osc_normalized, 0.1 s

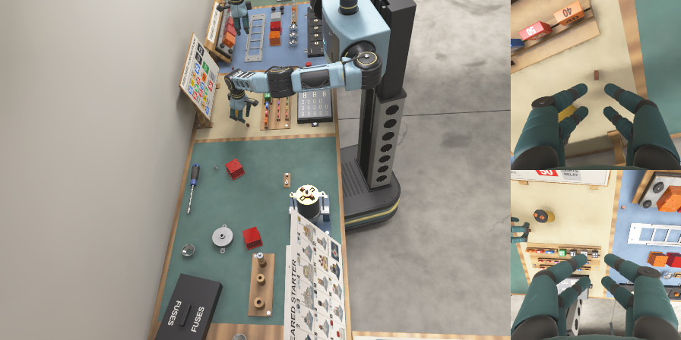R 400 -346 1081, 0 0 -100, -21 -98 0, 22, tips 19 -19 131, 19 19 131, -19 16 131, -19 -16 131. L 501 -78 840, 6 -5 -100, 60 80 0, 22, tips 19 19 131, 19 -19 131, -19 -19 131, -19 19 131. Base. Camera 487 1196 2124, 1 -60 -80, -97 20 -16

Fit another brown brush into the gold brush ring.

[0.000, 0.000, 0.000, 0.000, 0.000, 0.000, 0.61, 0.000, 0.000, 0.000, 0.000, 0.000, 0.000, 0.000, 0.000, 0.000, 0.000, 0.000, 0.000, 0.000, 0.006, -0.043, 0.000, 0.000, 0.014, 0.61, 0.000, 0.000, 0.000, 0.000, 0.000, 0.000, 0.000, 0.000, 0.000, 0.000, 0.000, 0.000, 0.000, 0.000, 0.000]
